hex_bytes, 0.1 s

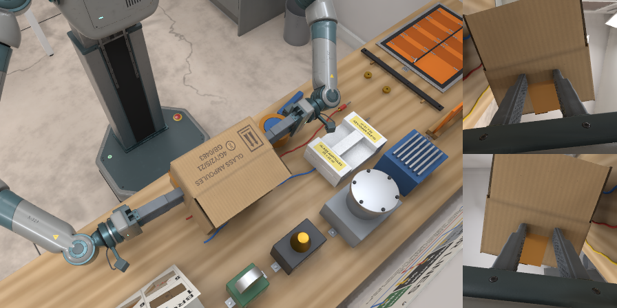R -122 869 376, 84 1 54, -10 99 13, 44. L 98 870 536, -78 1 -63, 9 -99 -13, 44. Base. Camera 1053, 1 87 50, 100 -2 0

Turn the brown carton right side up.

80C80B7FD7FA7936E1A7F8087F57FF8077AC920A85800800800
